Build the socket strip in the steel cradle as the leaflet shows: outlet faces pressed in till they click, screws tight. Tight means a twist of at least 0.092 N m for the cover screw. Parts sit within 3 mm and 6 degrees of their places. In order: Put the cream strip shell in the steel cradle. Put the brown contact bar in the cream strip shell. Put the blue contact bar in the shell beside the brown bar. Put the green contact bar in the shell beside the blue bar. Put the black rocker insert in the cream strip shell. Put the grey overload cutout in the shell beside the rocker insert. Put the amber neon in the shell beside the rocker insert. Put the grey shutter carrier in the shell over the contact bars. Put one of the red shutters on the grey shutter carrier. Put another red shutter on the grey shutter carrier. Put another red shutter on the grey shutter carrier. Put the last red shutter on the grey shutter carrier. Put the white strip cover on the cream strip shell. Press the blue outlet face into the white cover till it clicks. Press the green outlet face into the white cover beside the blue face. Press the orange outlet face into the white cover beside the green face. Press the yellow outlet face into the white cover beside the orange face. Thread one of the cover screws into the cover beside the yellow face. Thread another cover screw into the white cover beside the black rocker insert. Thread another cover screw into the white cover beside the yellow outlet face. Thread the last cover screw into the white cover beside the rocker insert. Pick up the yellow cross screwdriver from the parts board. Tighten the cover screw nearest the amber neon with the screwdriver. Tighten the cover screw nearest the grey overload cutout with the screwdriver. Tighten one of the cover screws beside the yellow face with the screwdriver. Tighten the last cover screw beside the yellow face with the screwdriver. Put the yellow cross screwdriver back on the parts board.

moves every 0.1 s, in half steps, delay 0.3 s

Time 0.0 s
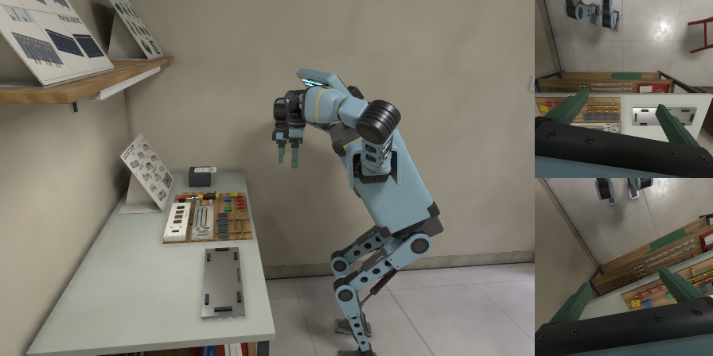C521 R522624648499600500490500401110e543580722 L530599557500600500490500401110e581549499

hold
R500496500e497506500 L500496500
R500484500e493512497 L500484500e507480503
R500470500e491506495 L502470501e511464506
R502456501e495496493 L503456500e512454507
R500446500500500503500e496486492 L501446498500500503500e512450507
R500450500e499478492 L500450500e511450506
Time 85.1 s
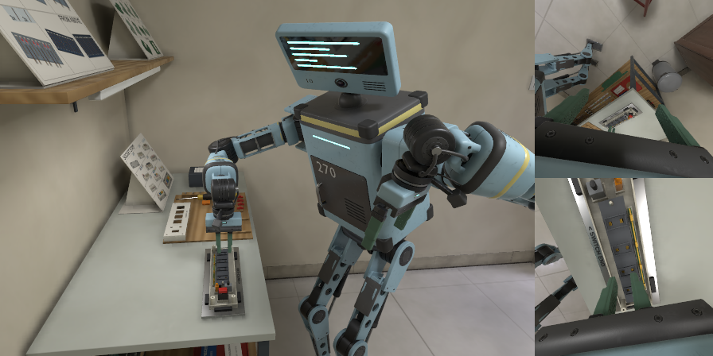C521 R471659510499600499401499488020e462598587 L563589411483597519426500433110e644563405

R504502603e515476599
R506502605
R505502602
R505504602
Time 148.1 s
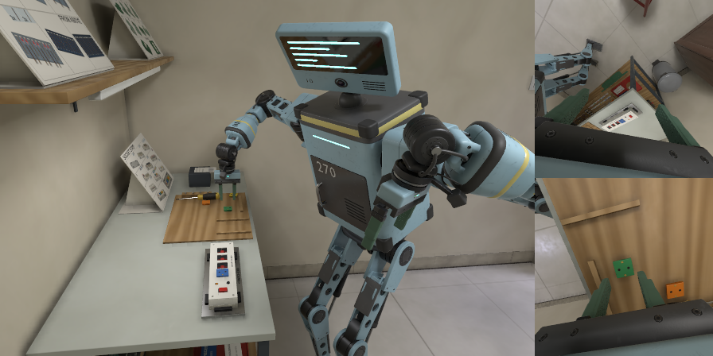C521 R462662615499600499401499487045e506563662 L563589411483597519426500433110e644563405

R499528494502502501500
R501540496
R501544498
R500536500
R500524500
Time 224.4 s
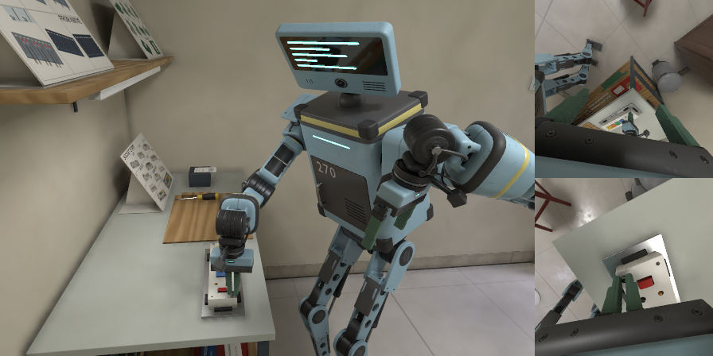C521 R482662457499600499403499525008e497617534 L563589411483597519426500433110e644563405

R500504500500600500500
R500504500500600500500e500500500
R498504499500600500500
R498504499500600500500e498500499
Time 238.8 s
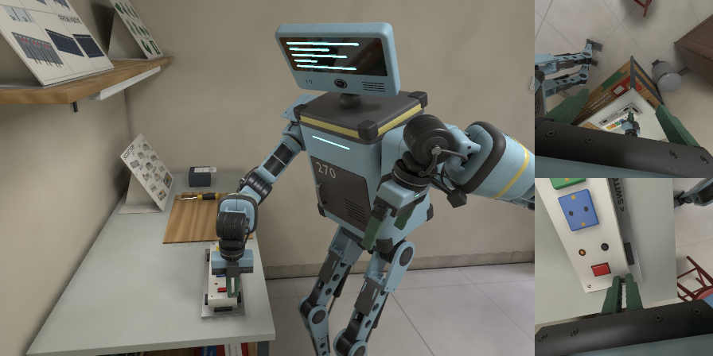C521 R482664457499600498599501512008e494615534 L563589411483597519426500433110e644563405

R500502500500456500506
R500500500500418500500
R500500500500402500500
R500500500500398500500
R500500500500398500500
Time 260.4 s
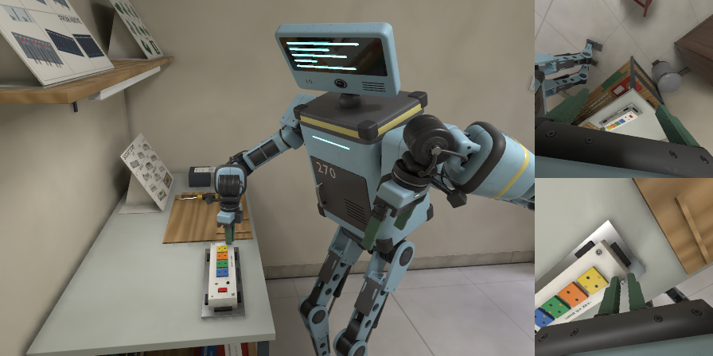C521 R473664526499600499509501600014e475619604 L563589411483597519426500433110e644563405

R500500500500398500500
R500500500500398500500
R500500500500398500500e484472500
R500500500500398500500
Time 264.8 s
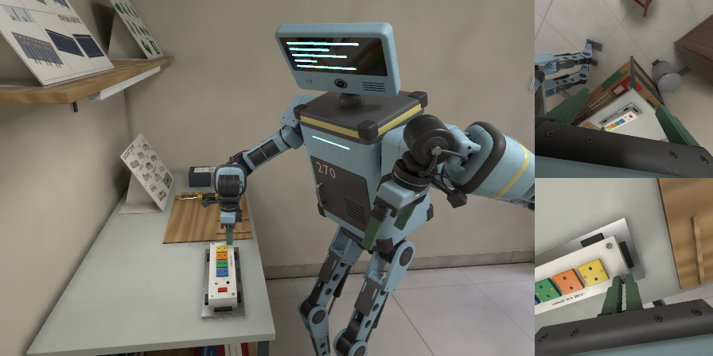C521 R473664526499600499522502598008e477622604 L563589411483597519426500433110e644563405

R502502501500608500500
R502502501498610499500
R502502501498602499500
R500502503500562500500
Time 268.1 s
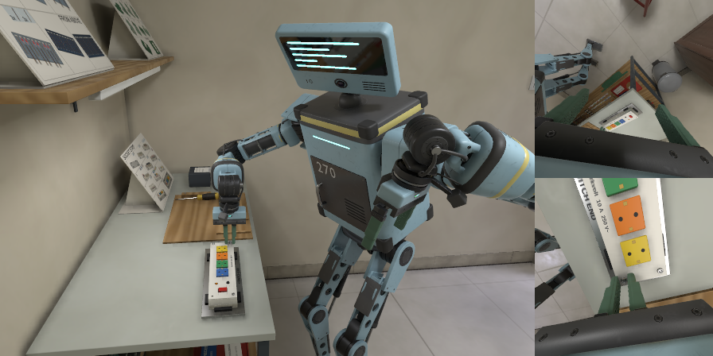C521 R473664527500600499404499472014e467606605 L563589411483597519426500433110e644563405

R500498500500396500500
R500500500500396500500
R498500499500398500500
R500500500502398501500
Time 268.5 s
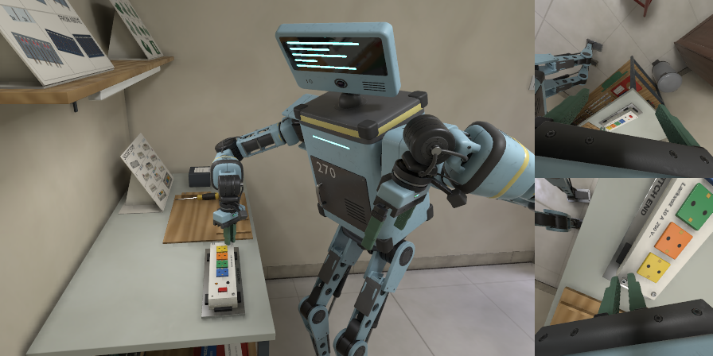C521 R473664527499600499452499412014e466602604 L563589411483597519426500433110e644563405

R500500500500396500500
R500500500501396498500
R500500500502398501500
R501500498500398500500
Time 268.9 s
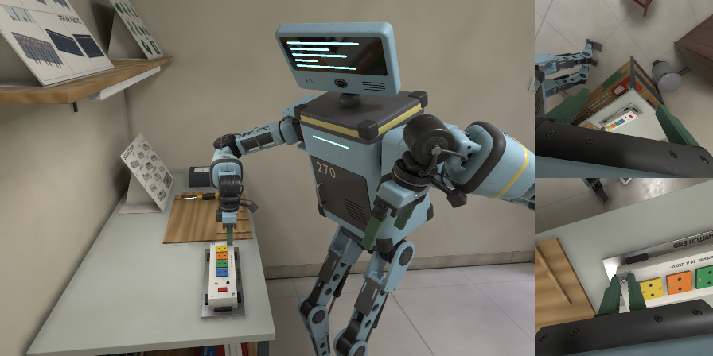C521 R473664527499600499529499404014e464598604 L563589411483597519426500433110e644563405

R500500500500412500500
R498498499500488500500
R500500500500568500486
R502502501500602500500
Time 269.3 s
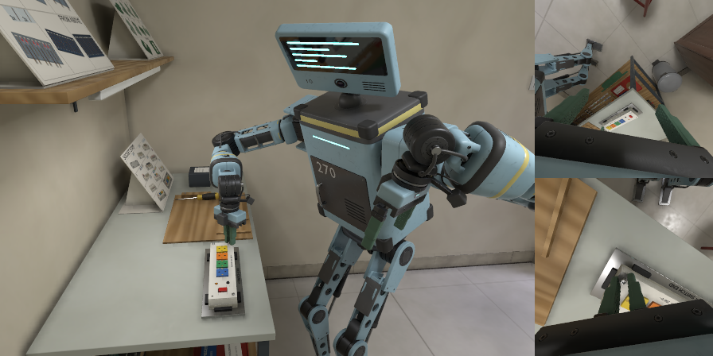C521 R473664526499600499588500452014e463595603 L563589411483597519426500433110e644563405

R500500500500608500500
R500500500500608500500
R500500500500610500500e505512504
R500500500498610499500
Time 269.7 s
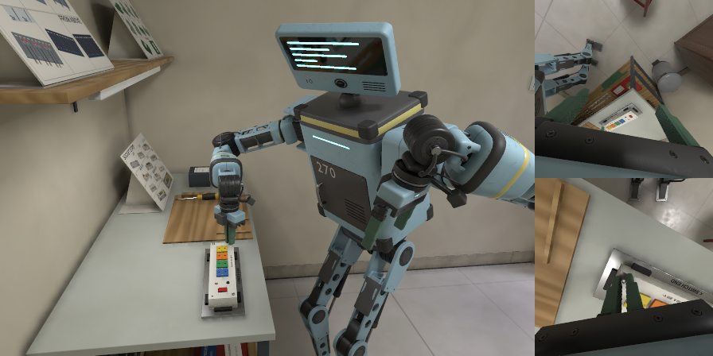C521 R473664526499600499556500417008e464599604 L563589411483597519426500433110e644563405

R500500500498608499500
R500500500500608500500
R500500500500608500500
R500500500499608502500
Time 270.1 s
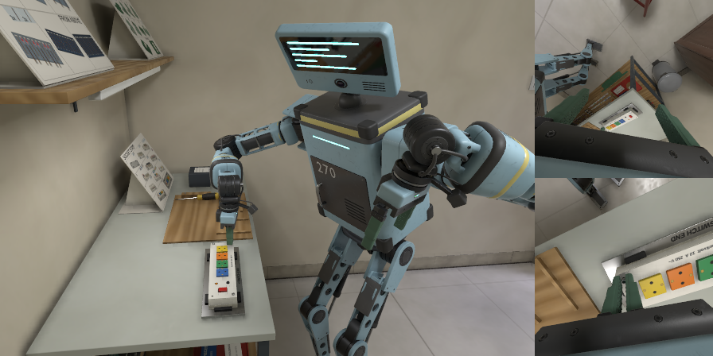C521 R473664526500600499476499403008e466602604 L563589411483597519426500433110e644563405

R500500500499610502500
R500500500500610500500
R500500500500608500500
R499500502500608500500
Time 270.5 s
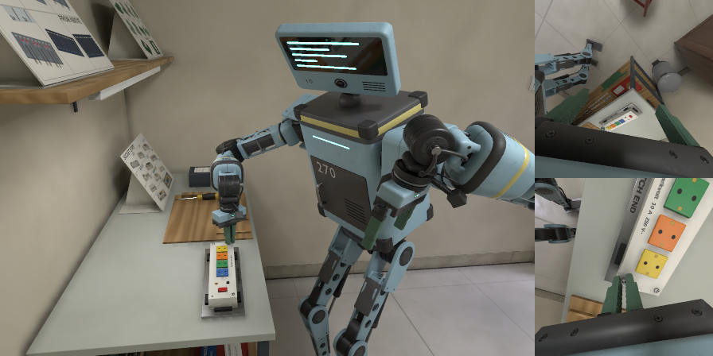C521 R473664526499600499412499453008e468607605 L563589411483597519426500433110e644563405

R499500502500608500500
R499500502500608500500e510516500
R500500500499610502500
R500500503500610500500
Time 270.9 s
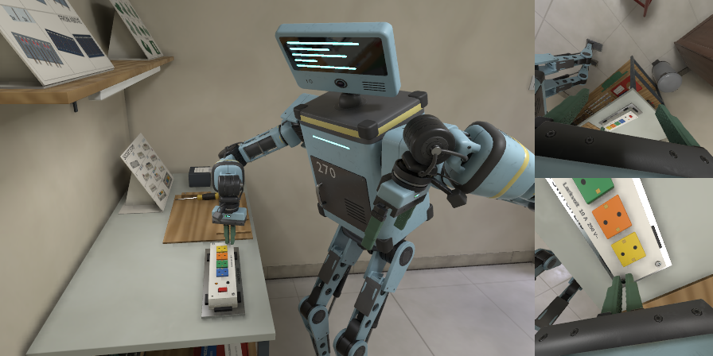C521 R473664526500600499406500534008e471612605 L563589411483597519426500433110e644563405

R500500503500608500500
R500500503500608500500
R500500503500608500500
R500500503500608500500
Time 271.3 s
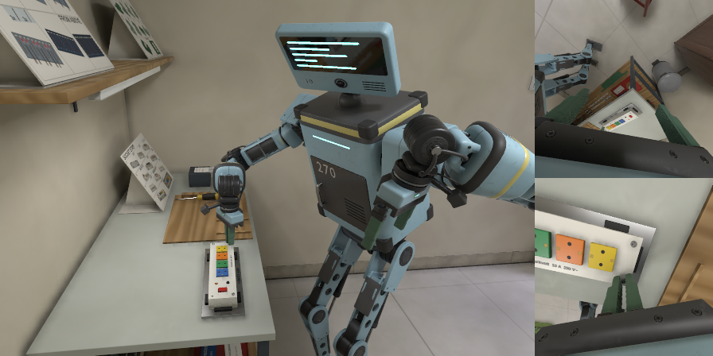C521 R473664526500600499462501593008e474617605 L563589411483597519426500433110e644563405

R500500503500608500500
R500500503500610500500
R500500503500610500500
R500502503501608498500
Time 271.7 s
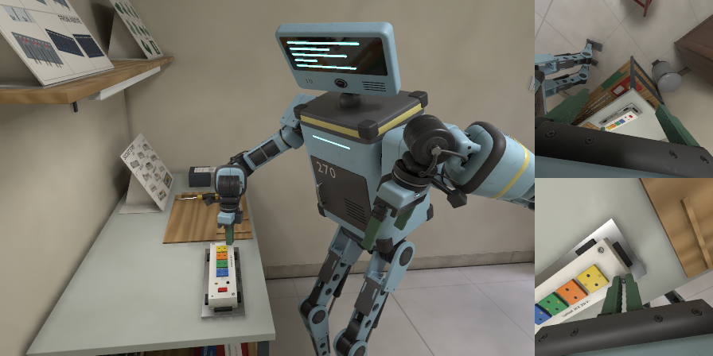C521 R473664526499600498543502590008e478623604 L563589411483597519426500433110e644563405

R500502503501600498500
R500502503502562501500
hold
R500502503501502498500
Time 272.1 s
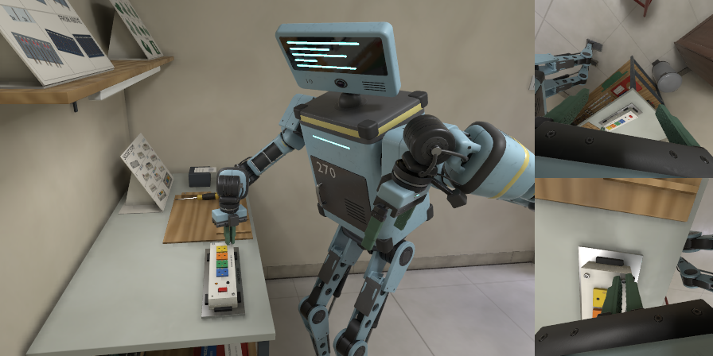C521 R473664526500600498596501529008e484630601 L563589411483597519426500433110e644563405

hold
hold
R500500500500500500500
hold
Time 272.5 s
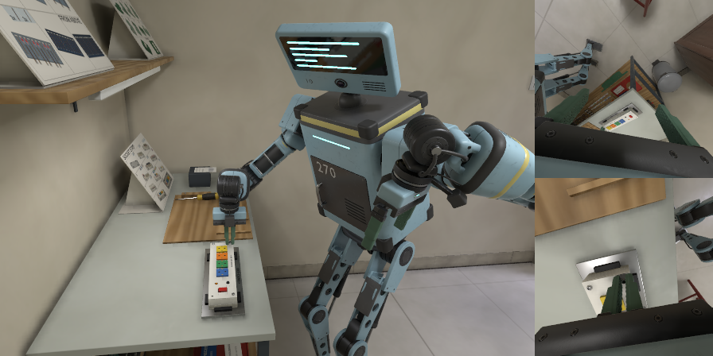C521 R473664526499600499599501511008e485631601 L563589411483597519426500433110e644563405

hold
hold
R500500503500454500510
R500500503500412500506
R499500502502398501500e460452514
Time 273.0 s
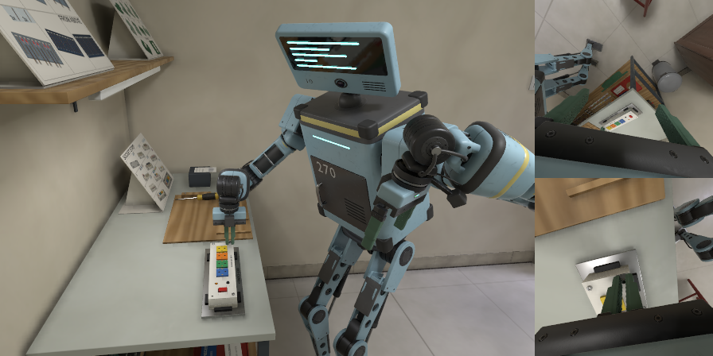C521 R473664526499600499599501511008e485631601 L563589411483597519426500433110e644563405

R500500500502398501500
R500500500501400498500
R501500498500398497500
R500500500500398500500e477468507
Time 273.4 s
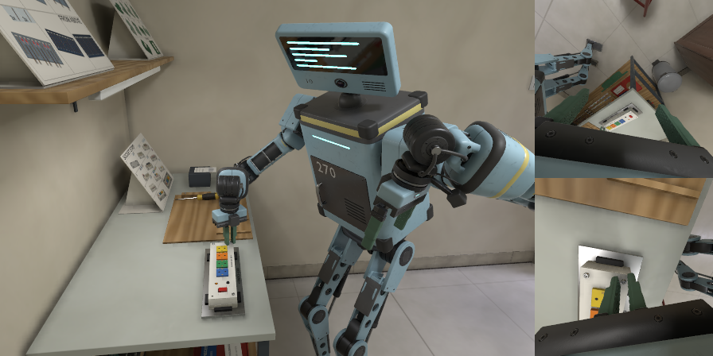C521 R473664527499600499574502567014e478623604 L563589411483597519426500433110e644563405

R500500500500398500500
R500500500500400500500
R500500500500400500500
R500500500500398500500
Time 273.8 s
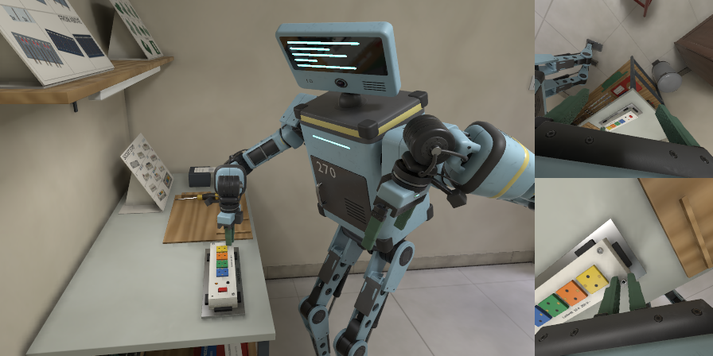C521 R473665527499600499505501600014e473616604 L563589411483597519426500433110e644563405

R500498500500398500500
R500498500501398498500
R500500500501398498500
R500500500500398500500
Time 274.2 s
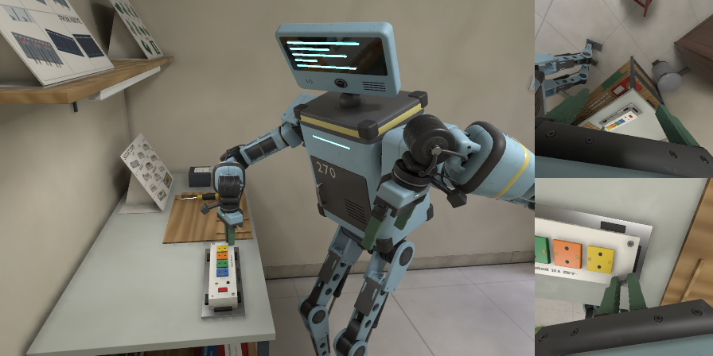C521 R473665527499600499433500575014e470611605 L563589411483597519426500433110e644563405

R500500500500400500500
R500500500500400500500
R500500500500398500500
R500500500500398500500
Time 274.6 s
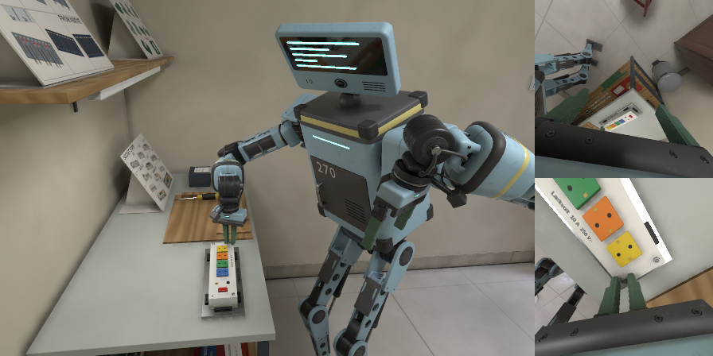C521 R473665527499600499400499506014e468607605 L563589411483597519426500433110e644563405

R498498499500398500500
R501500498501398498500
R500500500501398498500
R500500500500398500500
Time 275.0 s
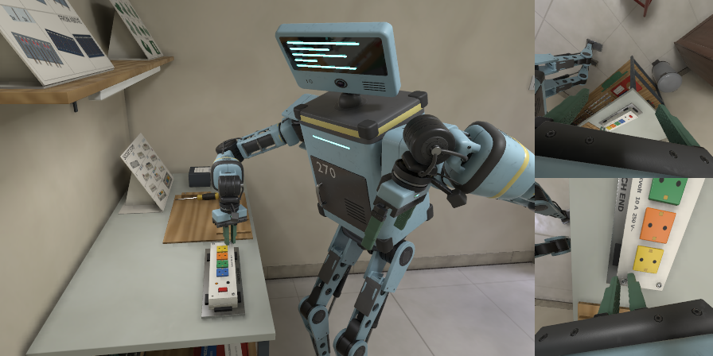C521 R473665527499600499425498434014e466603604 L563589411483597519426500433110e644563405

R500500500500400500500
R500500500500400500500
R500500500500398500500
R500500500500398500500
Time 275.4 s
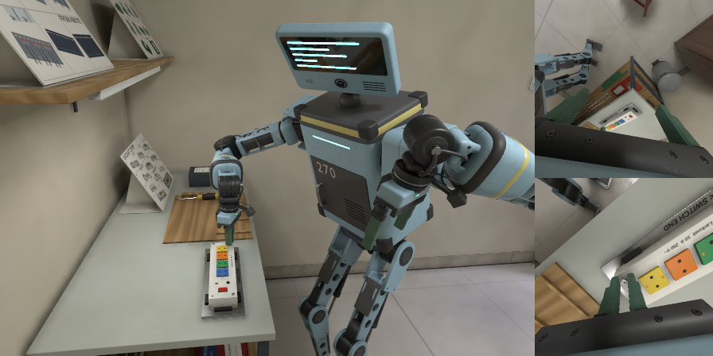C521 R473665527499600499493499400014e465600604 L563589411483597519426500433110e644563405

R500500500500398500500
R500498500502398501500
R500500500502414501500
R501500498500488500500
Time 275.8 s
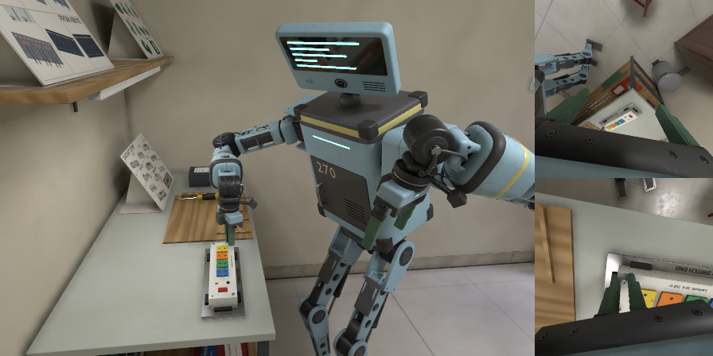C521 R473665526499600498565499424014e464597603 L563589411483597519426500433110e644563405

R500500500500568500486
R500500500500602500500
R500502500500608500500e505512504
R500500500498610499500
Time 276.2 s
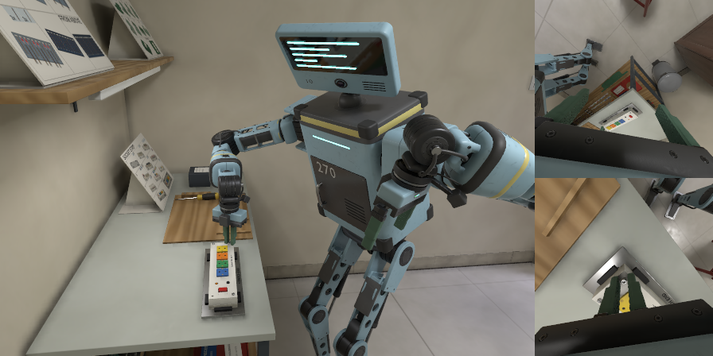C521 R473664526499600499585500448014e463597603 L563589411483597519426500433110e644563405

R500500500498610499500
R500500500500608500500
R500500500500608500500
R500500500500610500500
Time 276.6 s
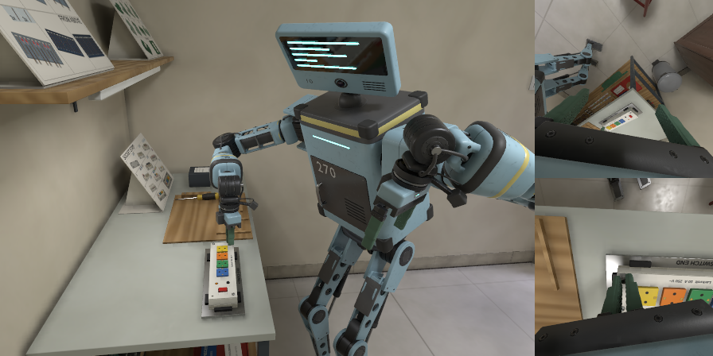C521 R473665526500600499519499402008e465600604 L563589411483597519426500433110e644563405

R500502500500610500500
R500502500499608502500
R499500502499608502500
R499500502500608500500
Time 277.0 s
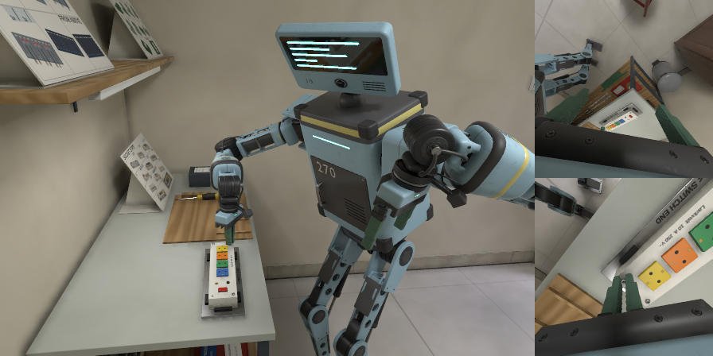C521 R473665526500600499439499420008e467604604 L563589411483597519426500433110e644563405

R499502502500608500500e507516501
R499502502500608500500
R499502502500610500500
R499502502500610500500
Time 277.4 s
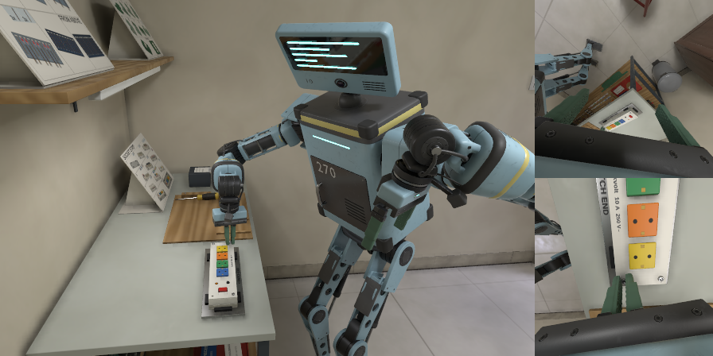C521 R473665526499600499400499491008e469609605 L563589411483597519426500433110e644563405

R500502503500608500500
R500502503500608500500
R500502503500610500500
R500502503500610500500
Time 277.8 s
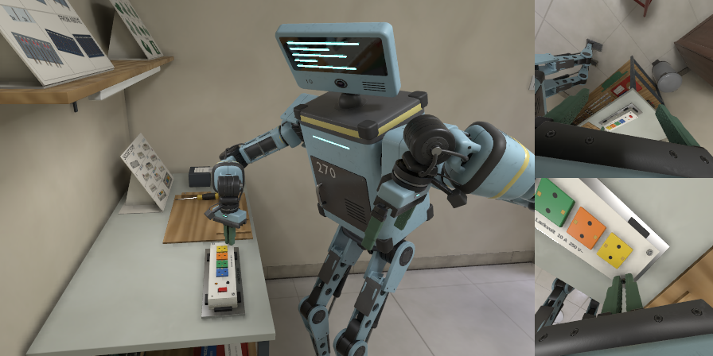C521 R473665526500600499427501568008e472614605 L563589411483597519426500433110e644563405

R500502503500608500500
R500502503500608500500
R500502503500610500500
R500502503500610500500
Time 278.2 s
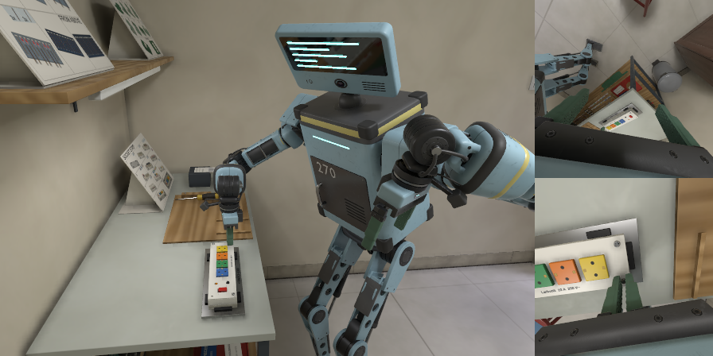C521 R473665526500600499501501600008e476620604 L563589410483597519426500433110e644563405

R500502503500610500500
R502502501500610500500
R502504501500602500500
R502504501500562500500
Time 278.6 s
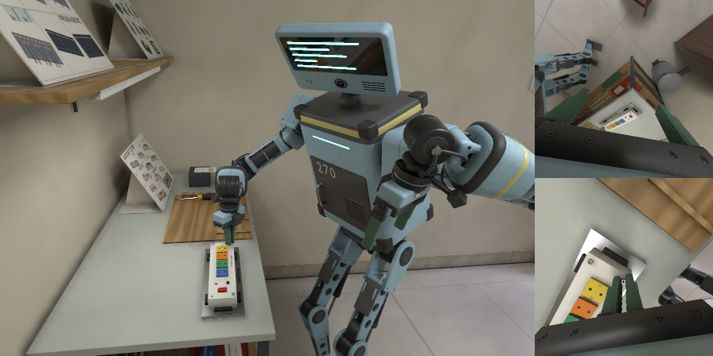C521 R473665526499600498575501566008e481626603 L563589411483597519426500433110e644563405

R502504501500522500500
hold
hold
R500500500500500500500
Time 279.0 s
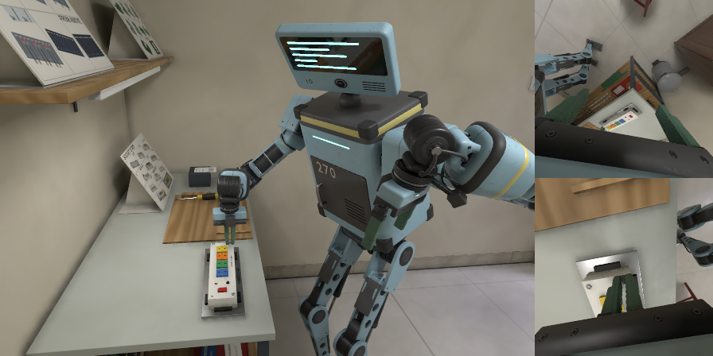C521 R473665526499600499599501513008e485631601 L563589411483597519426500433110e644563405

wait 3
R500500500500498500510
R500500500500500500506
R500500500500500500500
hold
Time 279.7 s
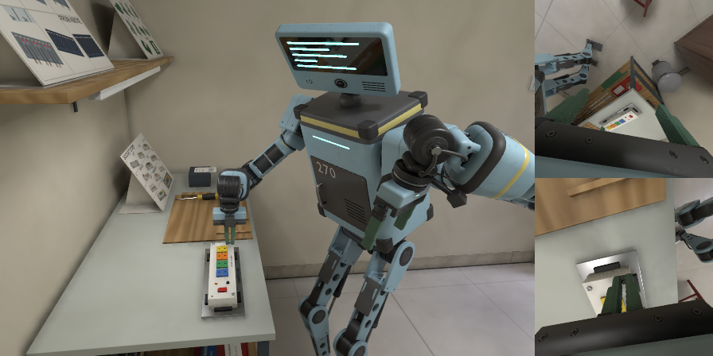C521 R473665526499600499599501512008e485631601 L563589411483597519426500433110e644563405

hold
R500486500500498500500
R499470504500496500500
R485470529500472500500
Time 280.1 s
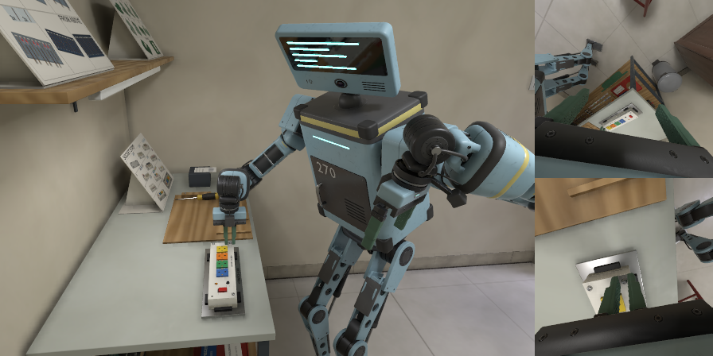C521 R473665526499600499599501512014e485631601 L563589411483597519426500433110e644563405

R468484559503442500500
R456494580500422500500e472428593
R453498588500414500500e477418602
R452500592500412500500
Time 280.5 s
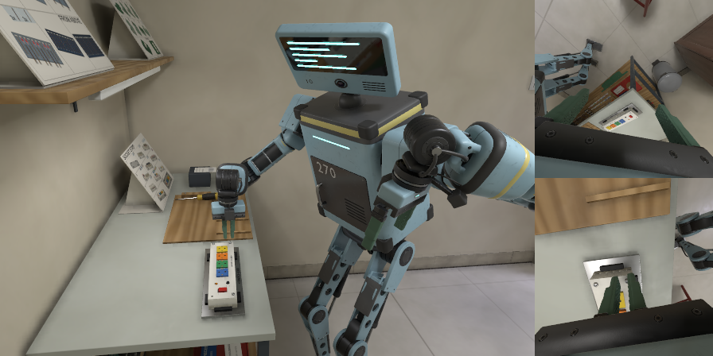C521 R470659533499600499594501534014e481626607 L563589410483597519426500433110e644563405

R453502590501412498500
R453500588500414500500
R455500585500416500500
R455502585500416500500
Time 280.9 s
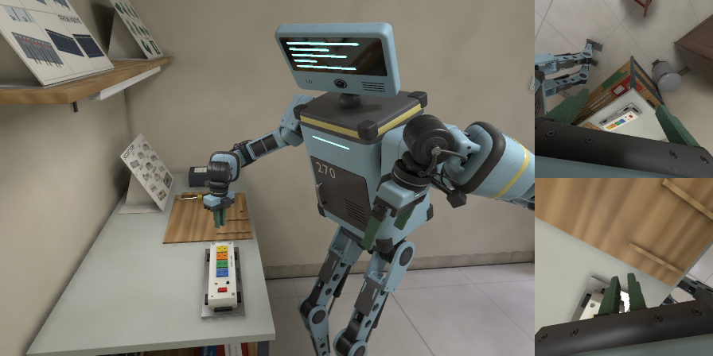C521 R459660553499600499553501585014e479609628 L563589411483597519426500433110e644563405

R454502583500416500500
R452500585502416501500
R455500585502416501500
R456502583500418500500
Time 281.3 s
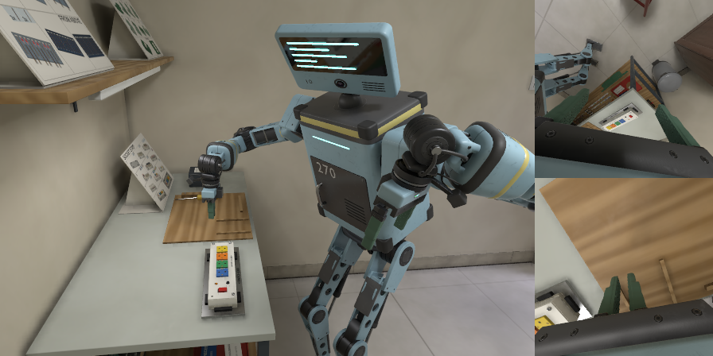C521 R448660572499600499491501600014e483596642 L563589411483597519426500433110e644563405

R458502581501418498500
R458502581501418498500
R456502580500420500500
R457500579499422502500
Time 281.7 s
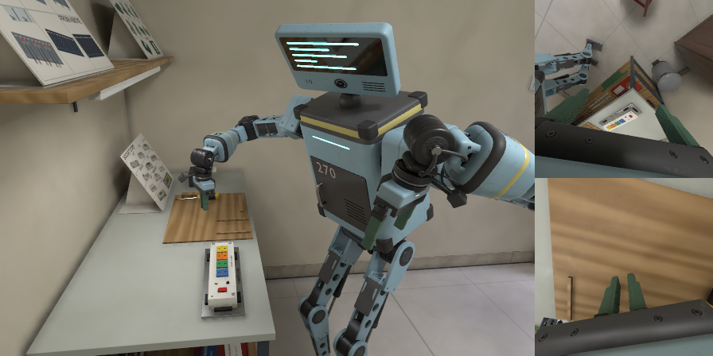C521 R438660591499600499434500575014e487586649 L563589411483597519426500433110e644563405

R457500579500422500500
R457502579502422501500
R457502579500422500500
R457500579500422500500
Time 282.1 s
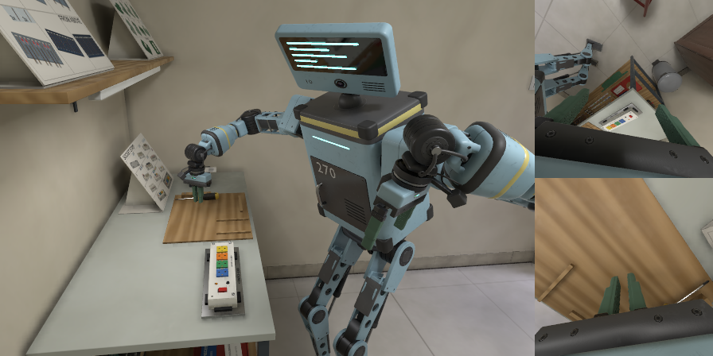C521 R429661609500600499403500524014e489581652 L563589411483597519426500433110e644563405

R457500576500422500500
R460502575502422501500
R460502575500424503500
R460502573499428502500
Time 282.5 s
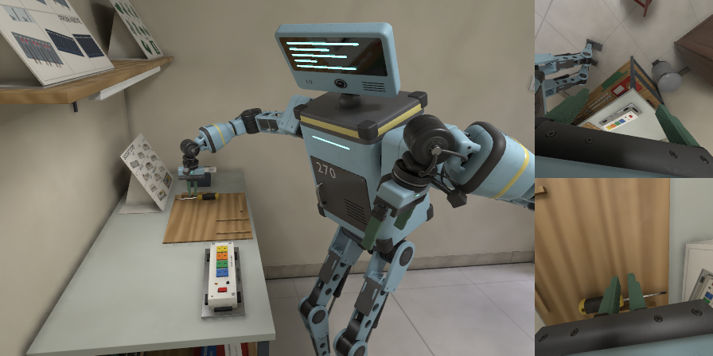C521 R419661626500600499406499466014e489582651 L563589411483597519426500433110e644563405

R461502571500428500500
R467502561502438501500
R476502545502456501500
R487502526502474501500
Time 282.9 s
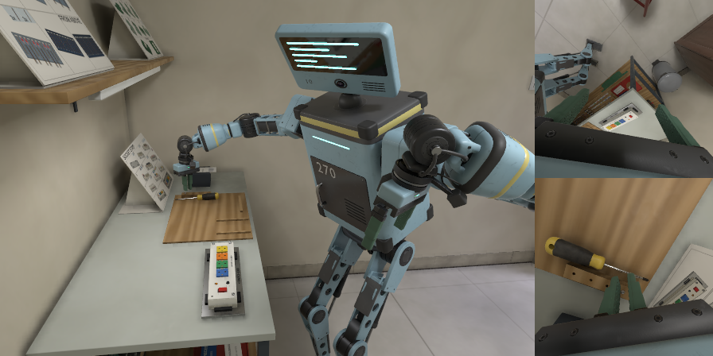C521 R410661643499600498439498421014e485587647 L563589411483597519426500433110e644563405

R494500511502488501500
hold
hold
R500504500
